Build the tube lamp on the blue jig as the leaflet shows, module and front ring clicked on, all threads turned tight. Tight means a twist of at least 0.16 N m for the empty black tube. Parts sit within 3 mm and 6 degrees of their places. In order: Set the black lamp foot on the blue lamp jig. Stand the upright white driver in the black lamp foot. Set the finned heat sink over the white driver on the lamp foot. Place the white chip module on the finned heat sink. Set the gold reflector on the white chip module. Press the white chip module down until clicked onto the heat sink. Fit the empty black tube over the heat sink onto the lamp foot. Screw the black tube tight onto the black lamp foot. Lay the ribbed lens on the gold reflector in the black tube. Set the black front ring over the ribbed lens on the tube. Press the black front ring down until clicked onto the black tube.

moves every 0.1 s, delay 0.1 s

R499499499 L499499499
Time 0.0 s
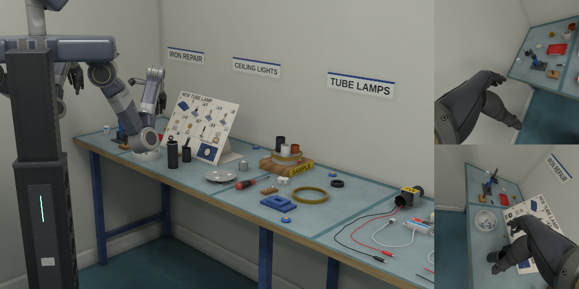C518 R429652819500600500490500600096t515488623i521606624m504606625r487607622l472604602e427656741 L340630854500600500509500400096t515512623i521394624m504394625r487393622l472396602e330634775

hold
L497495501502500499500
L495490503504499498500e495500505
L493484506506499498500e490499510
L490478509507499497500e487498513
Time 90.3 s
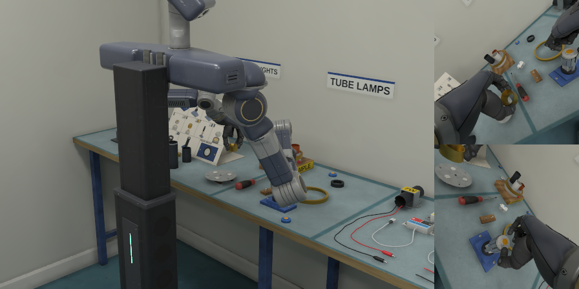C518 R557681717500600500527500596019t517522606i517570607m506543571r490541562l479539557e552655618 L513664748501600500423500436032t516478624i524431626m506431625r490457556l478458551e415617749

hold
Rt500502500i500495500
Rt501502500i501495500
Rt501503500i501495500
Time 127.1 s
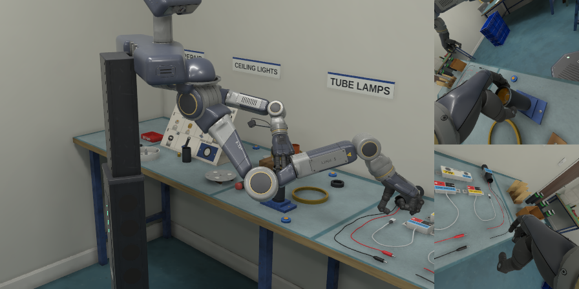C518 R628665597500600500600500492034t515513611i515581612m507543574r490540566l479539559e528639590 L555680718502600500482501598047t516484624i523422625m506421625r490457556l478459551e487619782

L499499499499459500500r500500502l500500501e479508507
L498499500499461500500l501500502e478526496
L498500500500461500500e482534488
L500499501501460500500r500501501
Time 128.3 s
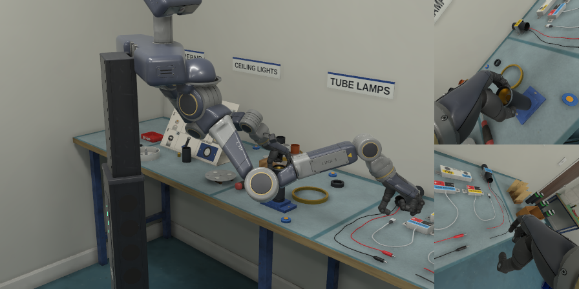C518 R628666596500600501600500492034t515513611i515581612m507543574r490540566l479539559e529640590 L556679717500600501411501454044t515482624i524423626m506422625r490460564l479461558e480646762

Lt501494499i499505499m500504499r500500499
Lt501487498i499509499m500508499r500500497l500500498
Lt502482496i499511498m500509498l501500497
Lr500500497
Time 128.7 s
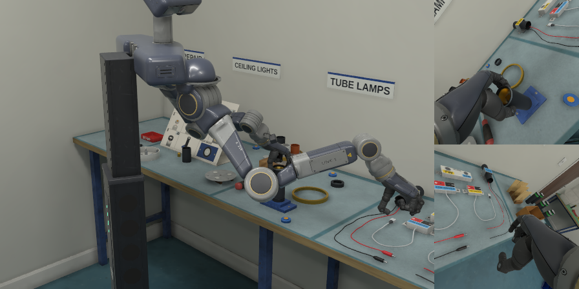C518 R628666597500600500600500492034t515513611i515581612m507543574r490540566l479539559e528640590 L556679717500600502411501454043t515481624i524424625m506423625r490460565l479461559e480646761

Lt501482496i499512498m500509498r500500497l501499497
Lr500500497
Lr500500497l500500498
Li498511498r500500497l500500498
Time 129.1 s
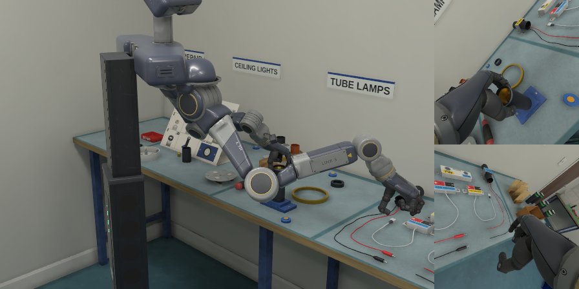C518 R628666596500600500600500492034t515513611i515581612m507543574r490540566l479539559e528640590 L556679717500600502411501454040t515480624i525425625m506424625r490460561l479460555e480646761

hold
L499500501500512500500
L499500501500533500500r499499498l500499498e483489527
L498500501500547500500
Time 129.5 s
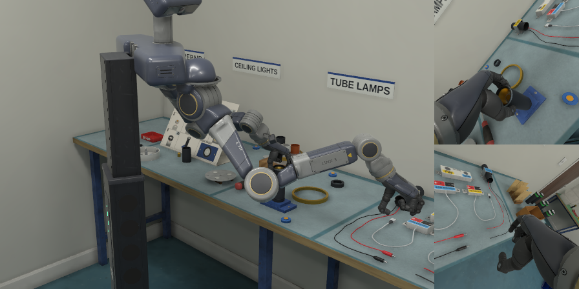C518 R628666596500600500600500492034t515513611i515581612m507543574r490540566l479539559e528640590 L556679717500600502410501457040t515480624i524425625m506424625r491460558l479460553e479646763

L497500502500552500500e484470540
L497500501499550500500
L498501501499545500500r500498499l500499499
L498501501500542500500
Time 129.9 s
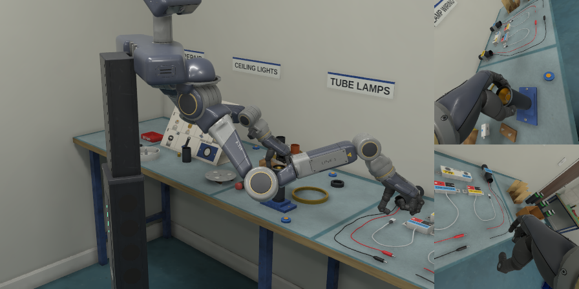C518 R628665597500600500600500492034t515513611i515581612m507543574r490540566l479539559e528639590 L555679717501600502406500533040t515480624i524425625m506424625r490459557l479460551e473634779

L499500501500540500500
L499500501499539500500
L499501502499540500500
L499500501500543500500
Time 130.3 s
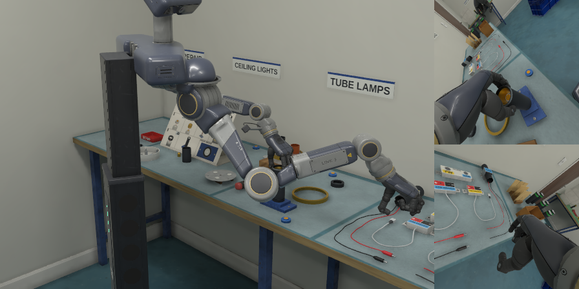C518 R628666596500600500600500492034t515513611i515581612m507543574r490540566l479539559e528640590 L555679717502600502436500577040t515480624i524425625m506424625r490457556l478459551e478622785

L499500500500547500500
L499500500500550500500e541492478
L499500500500552500500
L499500500500553500500e546485466
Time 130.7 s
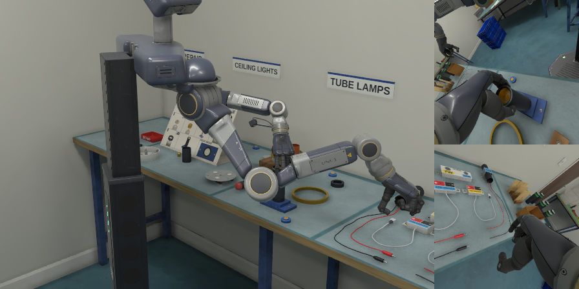C518 R628666597500600500600500492034t515513611i515581612m507543574r490540566l479539559e528640590 L556679718503600499497501600040t515480624i524425625m506424625r490457556l478459551e492620778

L498500500500549500500t501486498i499508499m500506499
L498500500500531500500t500495500i500503500m500502500
Lt500501500i500499500m500499500
Lt500501500i500497500m500497500
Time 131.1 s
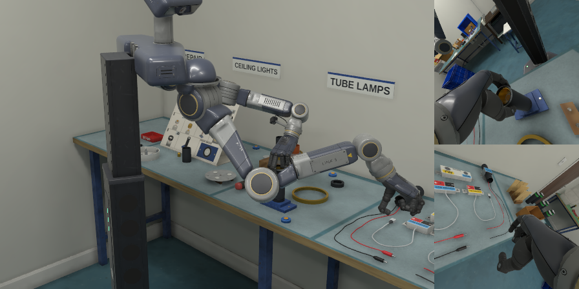C518 R628666596500600500600501492034t515513611i515581612m507543574r490540566l479539559e528640590 L556679717501600497566501575041t515481624i524425625m505424625r490457556l478459551e507615766

L498500501t500502500i500497500m500497500
L498500500500500500500t500501500
L499500500500497500500
L499500500500478500500e485504516
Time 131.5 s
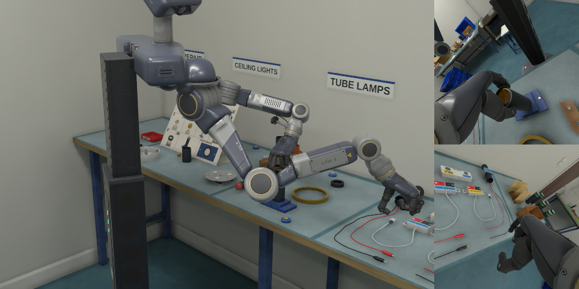C518 R628666597500600500600500492034t515513611i515581612m507543574r490540566l479539559e528640590 L556679717501600497568501574047t515484625i524422625m506422625r490457556l478459551e508615766

L498500501500458500500
L497499502500449500500
L498498501500448500500e457512529
L498498500500450500500r500502502l500501501
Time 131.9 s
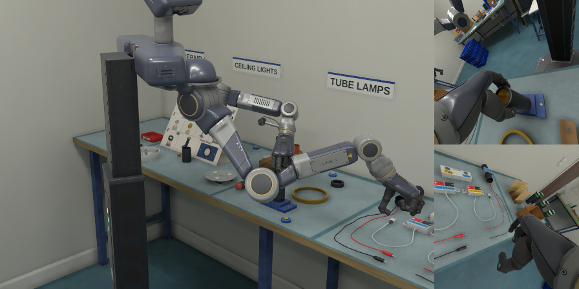C518 R628666596500600501600501492034t515513611i515581612m507543574r490540566l479539559e528640590 L556680718502600499522501598047t515484624i524422625m506421625r490457556l478459551e495619776

L499499499500451500500t500501500r500502503e466503519
L499500499499454500500r500502503
L499500499499458500500m501501500l500500501e475515503
L498499499500460500500r500500502l501500502e476533491
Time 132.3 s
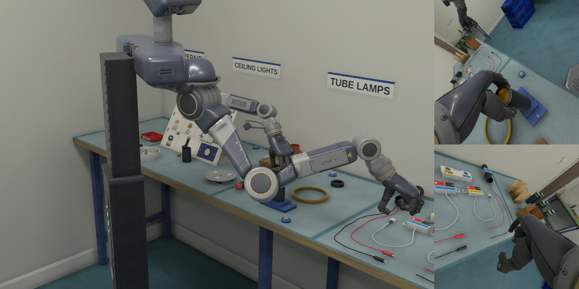C518 R628666596500600501600500492034t515513611i515581612m507543574r490540566l479539559e528640590 L555679718502600501458500591048t515484624i524422625m506421626r490459558l478460551e480621785

L499499500500459500500m500501500
L500499501500458500500
L500499501501455500500l500500502
L500499501501450500500m500501499
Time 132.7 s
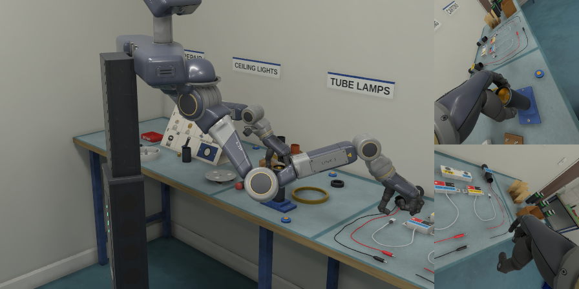C518 R628666597500600500600500492034t515513611i515581612m507543574r490540566l479539559e529640590 L555679717501600501409500542049t515485624i524421625m506421626r490459560l479460553e472634779

L500500501501447500500
L500500501501448500500t500498500i500502500r500500505l501501505
L499501501501463500500t500495500i500505500r500500506
L498501501501484500500t500495500i500505500m500500501
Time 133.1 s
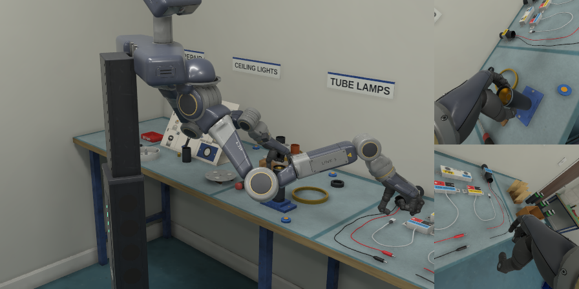C518 R628666596500600500600500492034t515513611i515581612m507543574r490540566l479539559e529640590 L556679717500600501405500467048t515485624i524422625m506422625r490459561l478460556e476648762

Lt500495500i499500500
L498500501t500499500i499502500
Lt501492499i499506499m500504499r500500498l500500499
Lt501485497i499510498m500507498r500500497l500500497
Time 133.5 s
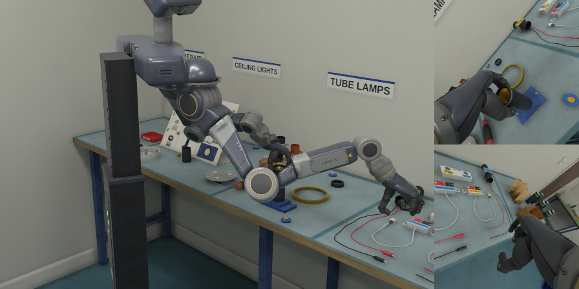C518 R628666596500600500600500492034t515513611i515581612m507543574r490540566l479539559e529640590 L556679717500600502411501454044t515481625i524423626m506421626r490459566l479461560e479649759

Lt501482496i499511498m500509498
L499500501500501500500m500507498r500500497
L499500501500516500500t501482496i499512498m500508498r500500497l501499498e492495513
L498500501500537500500l501499498
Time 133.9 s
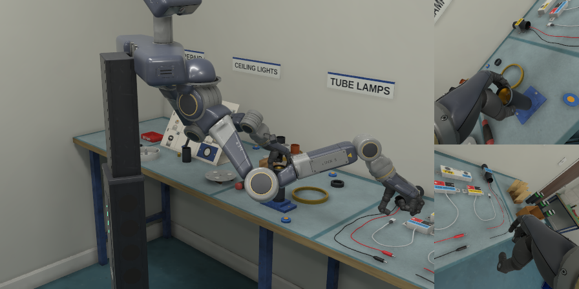C518 R628666596500600501600501492034t515513611i515581612m507543574r490540566l479539559e529640590 L556679717500600502411501455041t515480624i524424625m506424625r490459563l479461557e479649759

L498500502500549500500r500500497l501499498e479480538
L498500501500552499500l500500498
L498500501499550500500
L498500501499547500500r500499497l500500498
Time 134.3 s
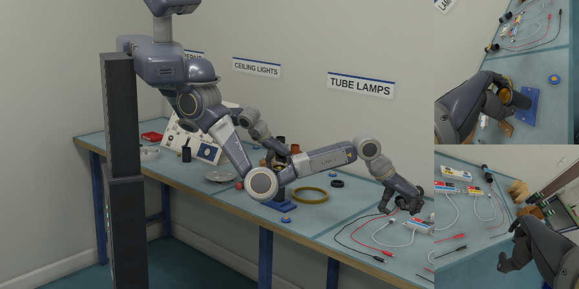C518 R628666596500600501600500492034t515513611i515581612m507543574r490540566l479539559e528639590 L556679717501600503400500509040t515480624i524424625m506424625r490459560l479460555e472641773

L498500501499545500500
L498500501500543500500
L499500501500542499500r499499498l500499499
L499500501499545500500
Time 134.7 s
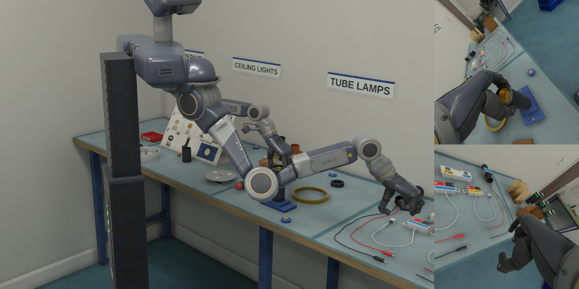C518 R628666596500600500600500492034t515513611i515581612m507543574r490540566l479539559e528640590 L555679717502600502435500576040t515479624i524424625m506424625r490459557l479460552e476626783

L499500501499548500500
L499500500499551500500
L499500500500552500500e546485475
L499500500500553499500
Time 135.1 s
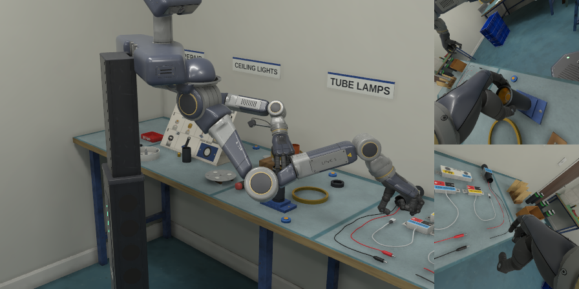C518 R628666597500600500600500492034t515513611i515581612m507543574r490540566l479539559e528640590 L556679718502600499501501600040t515480624i524425625m506424625r490458556l478459552e490623778

L499500500500552499500t502483497i499510499m500507499r500499500l500499499
L498500499500536500500t501492499i499505500m500503500l500500499e531486473
L498500500500515500500t500501500i500499500m500499500r500501500l500500501
L498500501t499501500i500498500m500498500r500501500l500501501
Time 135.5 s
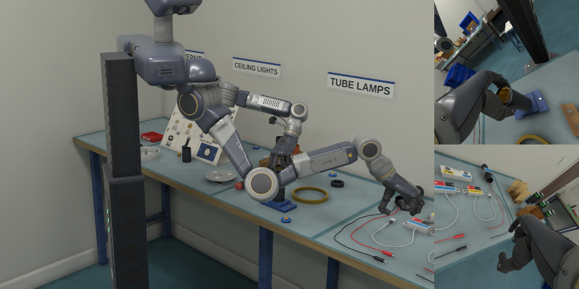C518 R628666596499600500600501492034t515513611i515581612m507543574r490540566l479539559e528640590 L556679717501600497565501576041t515480624i524425626m506424625r490457556l478458551e507616766

Lt499502500i500497500m500496500
Lm500497500
Lm500499500
Lm500502500
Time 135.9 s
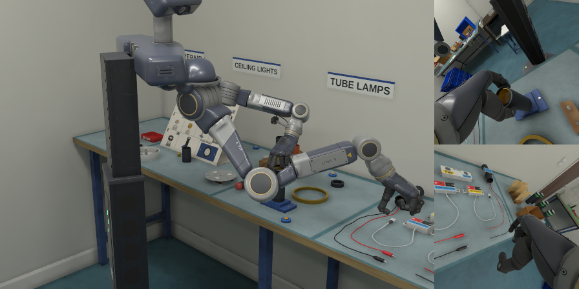C518 R628666597500600500600500492034t515513611i515581612m507543574r490540566l479539559e528640590 L556679718502600497567501574047t514484625i524422626m506421625r490458556l478459552e507615766

hold
hold
L498500501500479500500
L498500501500456500500t500499499
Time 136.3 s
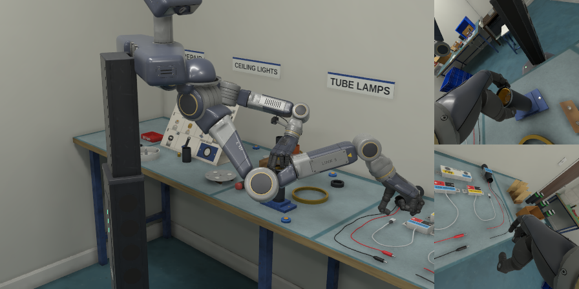C518 R628666596500600500600500492034t515513611i515581612m507543574r490540566l479539559e528640590 L556679717501600497567501574047t514484625i524422626m506422625r490458556l478459552e507615766

L497499501500448500500e457516533
L497498501500448500500
L498499500500450500500e459511522
L499499500500451499500
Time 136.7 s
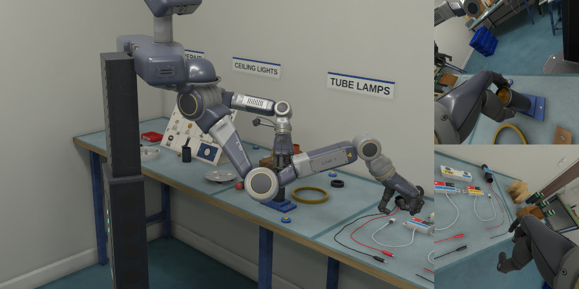C518 R628666597500600500600500492034t515513611i515581612m507543574r490540566l479539559e528640590 L555680718502600500502500600046t514483624i524422626m506422625r490458556l478459552e490622778

L499500499499454500500e469511510
L499499499499457500500m500501499e474518501
L499499500500458500500t500500501
L499499500500458500500
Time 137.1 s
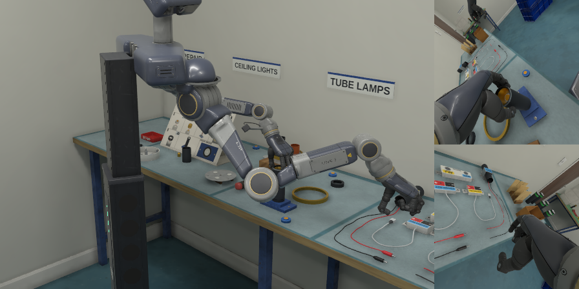C518 R628666596500600501600501492034t515513611i515581612m507543574r490540566l479539559e528640590 L555680717502600501437501578046t514483624i524422626m506422625r490458556l478459552e476628783

L499499500500458500500
L500499501500454500500
L501500501500450500500
L500500501501448500500
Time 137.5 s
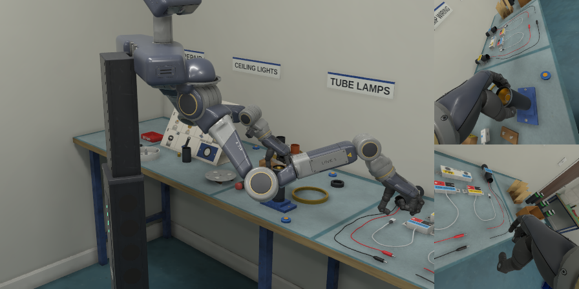C518 R628666597500600500600500492034t515513611i515581612m507543574r490540566l479539559e529640590 L555679717501600501403501524046t514483625i524422626m506422625r490458556l478459552e471639775

L499500501501448500500t501498500i500503500m500500501r500501507l501502506e524519461
L498500501501464500500t501495500i500506500m500499501r500501510l501502508
hold
L498501502501497501500t500499500i499502500
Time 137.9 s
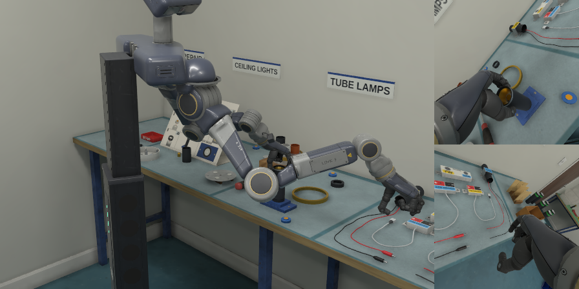C518 R628666596500600500600500492034t515513611i515581612m507543574r490540566l479539559e529640590 L556679717501600501410501456044t515482625i524423626m506421625r490460562l478461557e478648760

Lt500494499i499504499m500504499r501500500l501500500
Lt501487497i498508498m500507498r500500497l501500497
L499500500500502500500t502481496i499511498m500509498
L499500500500518500500r500500497
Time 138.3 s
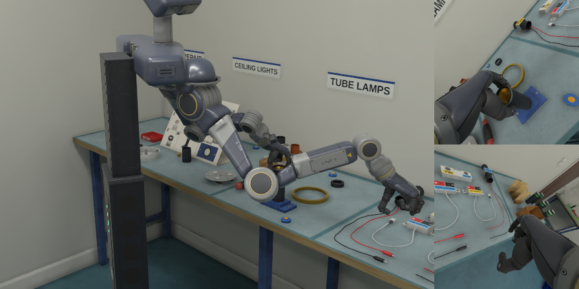C518 R628666597500600500600500492034t515513611i515581612m507543574r490540566l479539559e529640590 L555679717500600502411501454042t515480624i524424626m506423625r490460565l479461559e479648759

L499500501500539500500i499511498m500508498r500500497l501499497e480489529
L498500502500550500500t501482496
L498500502500553500500r500500497e488470540
L498500501499550500500r500500497l500500498
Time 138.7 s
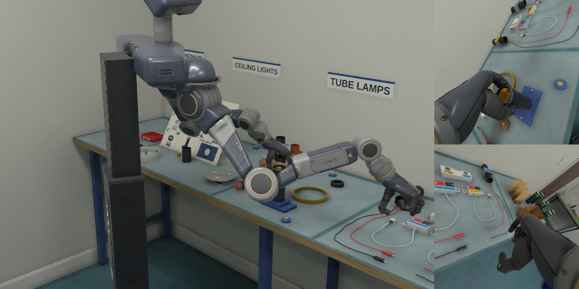C518 R628666596500600501600500492034t515513611i515581612m507543574r490540566l479539559e529640590 L556679717500600503400500501040t516480624i524424625m506424625r490460561l479460555e472644769

L498501501499546500500
L498501501499544500500t500482496r500499497l500500498
L498500501500543500500
L499500501500542499500
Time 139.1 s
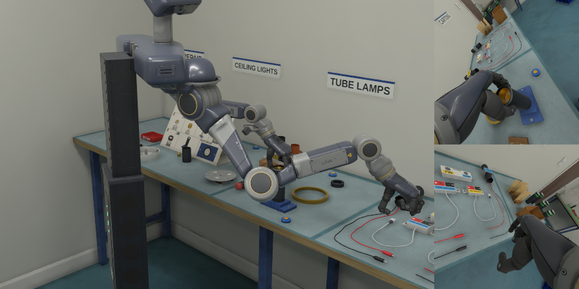C518 R628666596500600500600500492034t515513611i515581612m507543574r490540566l479539559e528639590 L555679717502600501425500566040t515479624i524424625m506424625r490459558l479460553e474629782

L499500501499545500500r499499499l500499499
L499500501499549500500
L499500500500551500500
L499500500500552500500r500499499l500499499e546485475
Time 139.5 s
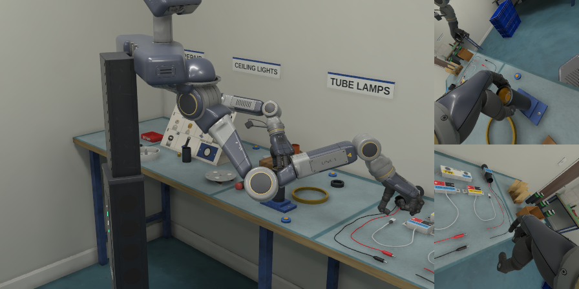C518 R628666597500600500600500492034t515513611i515581612m507543574r490540566l479539559e528640590 L556679718503600500484501599040t515479624i524424625m506423625r490458557l479459552e485624780

L499500500500553500500
L499500500500551500500t502484497i499509499m500507499e544482465
L498500499500535500500t501493499i499504500m500503500
L498500499500514500500t500501500i500499500m500499500r500501501l500501501
